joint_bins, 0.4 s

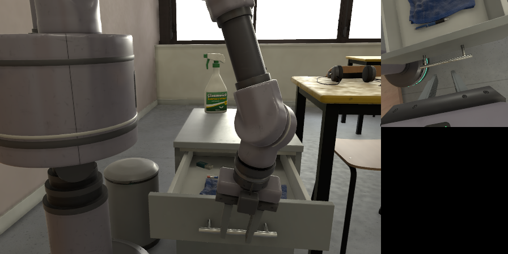R joints 62 87 72 5 42 37, 264 -355 56, 3 30 -95, 82 -55 -15, 40. Torso joints 97. Camera -68 -812 430, 43 86 -26, 89 -45 -1

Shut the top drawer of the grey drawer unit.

116 141 124 141 117 133 94 128
